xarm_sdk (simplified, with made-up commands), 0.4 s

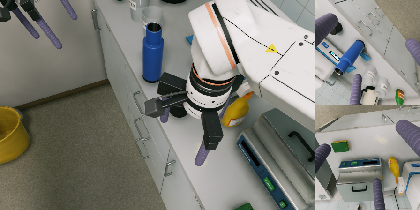R 499 -100 375, -1 0 -100, 8 100 0, 112. L 658 322 357, 6 -34 -94, -19 92 -34, 116. Camera 231 -100 833, 54 16 -83, 35 -94 5
right.set_servo_cartesian([499.2, -99.9, 375.4, -179.8, -0.3, 175.4])
right.set_gripper_position(821)
left.set_servo_cartesian([657.8, 321.7, 356.8, -160.1, -0.7, -168.3])
left.set_gripper_position(850)

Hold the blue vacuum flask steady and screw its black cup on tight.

right.set_servo_cartesian([564.6, -81.6, 330.8, -179.8, 0.1, 173.0])
left.set_servo_cartesian([687.8, 299.0, 304.5, -145.4, -3.3, -160.3])
